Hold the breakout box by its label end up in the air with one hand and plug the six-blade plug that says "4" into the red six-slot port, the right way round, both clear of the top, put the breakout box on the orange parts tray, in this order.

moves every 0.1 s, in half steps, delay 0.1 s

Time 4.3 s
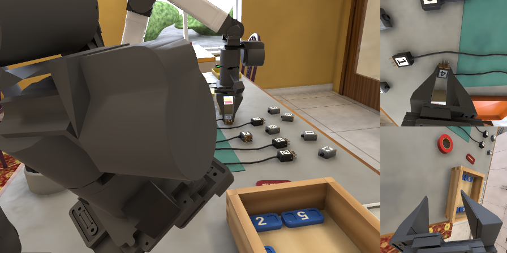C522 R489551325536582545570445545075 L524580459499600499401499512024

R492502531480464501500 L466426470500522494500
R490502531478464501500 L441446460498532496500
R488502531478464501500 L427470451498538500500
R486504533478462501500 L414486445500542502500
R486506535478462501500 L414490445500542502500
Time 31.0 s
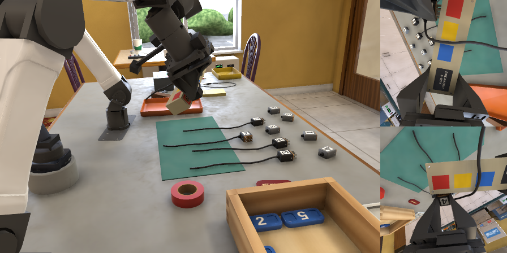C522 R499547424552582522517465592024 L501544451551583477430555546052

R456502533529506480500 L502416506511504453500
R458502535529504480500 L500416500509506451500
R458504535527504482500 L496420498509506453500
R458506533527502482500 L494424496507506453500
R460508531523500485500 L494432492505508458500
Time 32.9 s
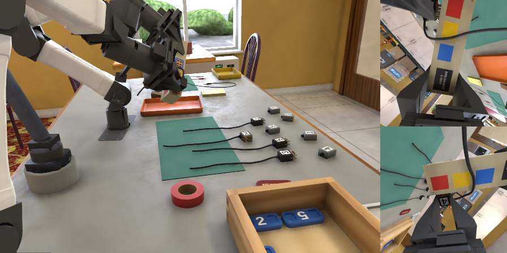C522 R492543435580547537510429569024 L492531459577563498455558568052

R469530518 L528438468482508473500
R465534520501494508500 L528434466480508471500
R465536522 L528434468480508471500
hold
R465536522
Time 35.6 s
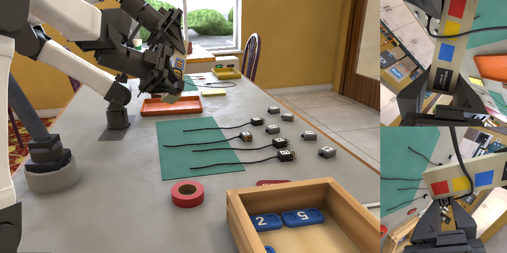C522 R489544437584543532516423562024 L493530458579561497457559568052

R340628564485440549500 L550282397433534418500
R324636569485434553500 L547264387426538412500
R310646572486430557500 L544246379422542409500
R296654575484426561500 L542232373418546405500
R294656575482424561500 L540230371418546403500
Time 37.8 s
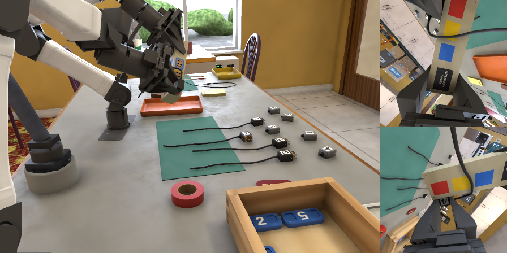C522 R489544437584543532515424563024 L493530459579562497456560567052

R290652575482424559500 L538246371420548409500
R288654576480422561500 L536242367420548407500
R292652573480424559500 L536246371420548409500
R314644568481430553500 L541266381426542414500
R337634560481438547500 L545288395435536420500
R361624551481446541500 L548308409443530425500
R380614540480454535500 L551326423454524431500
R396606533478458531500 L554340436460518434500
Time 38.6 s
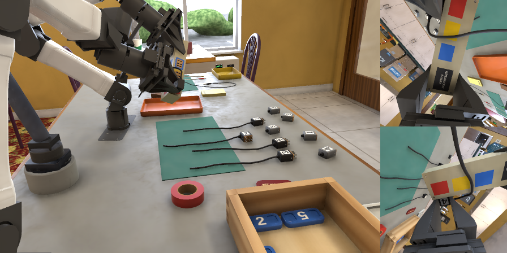C522 R489544437584543532514424564024 L493530459579562497455560567052

R408596528480464527500 L557354450466512438500
R422576527483468521500 L554374461473508446500
R436556526489474517500 L548396471479506453500
R453534523495482510500 L534420474484506465500
R471514516498490504500 L521444477489506477500
R492504503498496498500 L511464485495506486500
R511496491498504494500 L502482494500504494500
R523486483497510490500 L492498503506502500500
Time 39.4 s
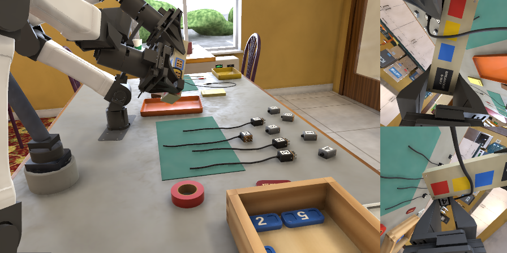C522 R490544436586542530515425564024 L493531459577563498455558568052

R531478476499514488500 L486506507508502505500
R515488487499508492500 L494496502504502500500
R504500498500502496500 L501482492497504492500
R502500500500500496500 L505478490496504492500
hold
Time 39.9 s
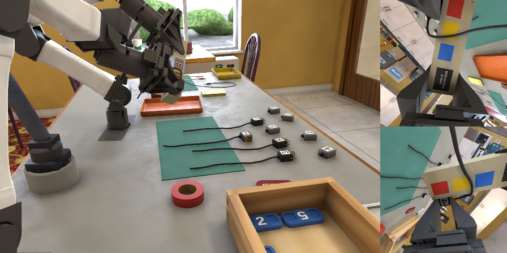C522 R491544435586542529514425564024 L492531459577563498455557569052

hold
R504500498500502498500
hold
hold
R504500498500502498518
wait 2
L503480490496504492500
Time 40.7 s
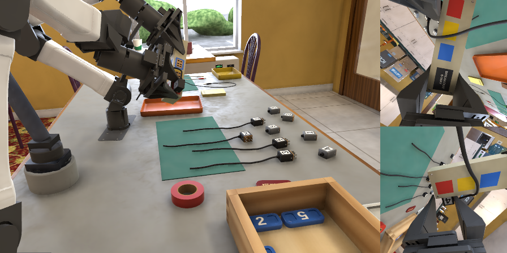C522 R491545434586543528515427566042 L492531460577563498455557569052

R502490504
R498478494 L503482490
R497464480508502496500 L503482490498506494500
R497446458 L506486494498508498500
R504428440508504497500 L506490500500510504500
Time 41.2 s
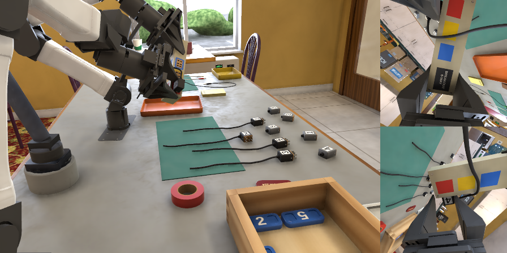C522 R490544434586542528514427566042 L492531459577563498455557569052

R517414425506502498500 L507504514507514516500
R537404414 L504522532513514523500
R551406415505510492500 L501540550522514533500
R557414418 L496556566532514538500
R561424426 L491570579543516543500
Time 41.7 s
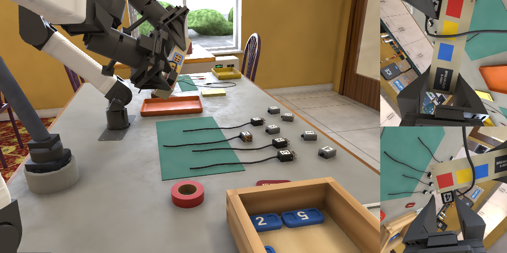C522 R487537425579548537512428568042 L494530454570568476462562568052

R568426428 L488578589551518545500
L486580601557522544500
L484574599555524543500
L488544561530528538500
L494526538518528533500
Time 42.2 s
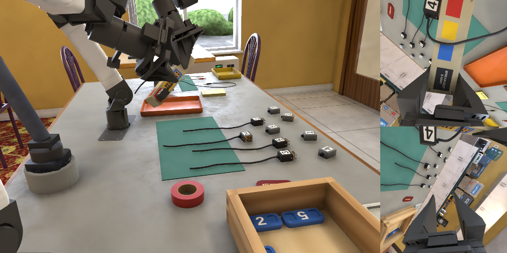C522 R494530418584544532514425565042 L493544465540590482458536583052

L498522528510528533500
L497522522506526534500
L495522518504526536500
L493522518504526536500
L493520520504526538500
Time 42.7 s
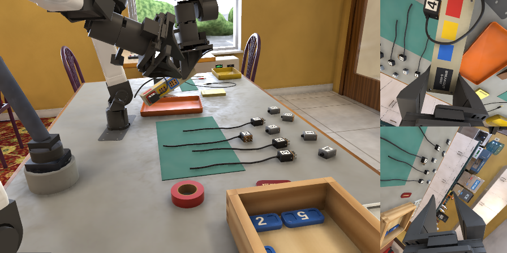C522 R495529417585542530514425565042 L492551473512598486470517594052

L493520522506526538500
L491518523504526538500
L489516523505526540500
L486516525505526542500
L486518531505524542500
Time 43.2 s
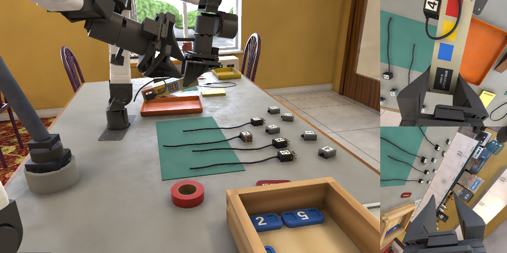C522 R495529417585542530514425565042 L493558479483598492486506599052

L485526551504520536500
L486534571504516530500
L485536583503510520500
L487534583
L486526567501502510500
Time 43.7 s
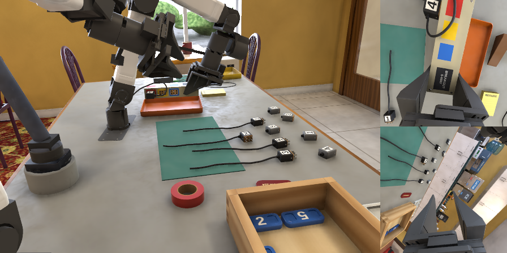C522 R495529417585542530514425565042 L493567492463593500499500600052

L485516547
L484504525
hold
hold
hold
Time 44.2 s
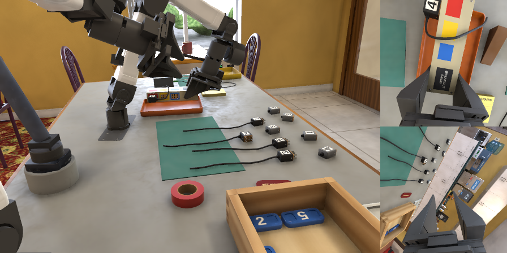C522 R495529417585542530514425565042 L492573501463593500499499600052

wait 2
L478502501497502512500
L470516502495502514500
L466526504495502512500
L468528504495500510500
L474524504495500510500
L478518501
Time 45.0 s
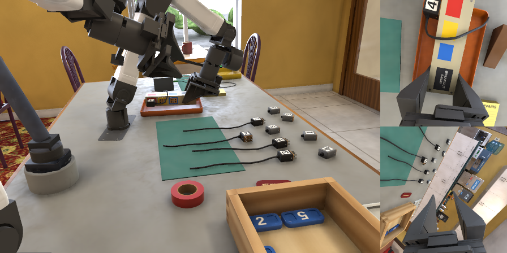C522 R495529417585542530514425565042 L490578502462592499499501600052

L480510497
L482504495
L486508497496500506500
L490512499496500502500
L492514499
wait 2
L492512499496500502515
hold
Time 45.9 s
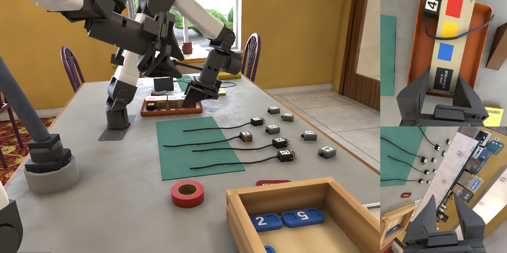C522 R495529417586542530514425565042 L490581503462592498498501600052

hold
hold
L498500498498502500500
L504474500500502496500
L512444497501500490500
L522416497501500480500
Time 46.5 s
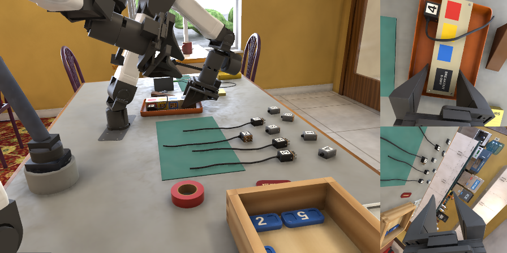C522 R495529417586542530514425565042 L489580502461592498498502600067

L532398496502502474500
L534394494502502474500
L529408490501502478500
L523434489499502484500
L515458489499502490500
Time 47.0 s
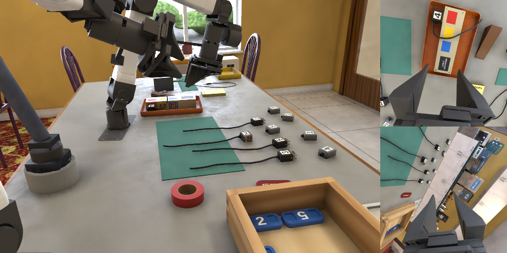C522 R495529417586542530514425565042 L495561502475597499498501600067

L509476491
hold
hold
L502488498
hold
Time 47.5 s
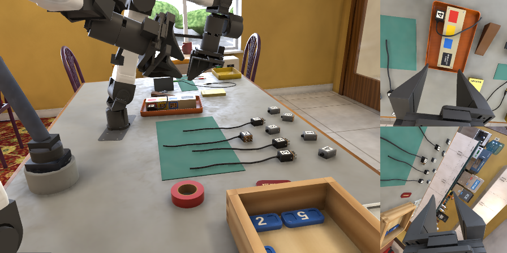C522 R495529417586542530514425565042 L497557500478597498500502600067

hold
hold
hold
hold
hold
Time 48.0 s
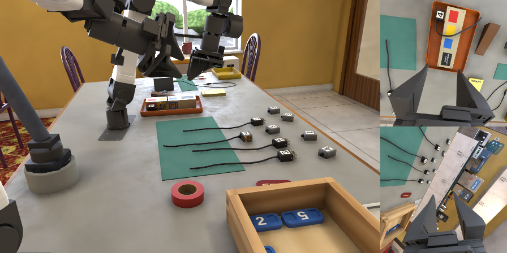C522 R495529417586542530514425565042 L497557500478598498500501600067

done
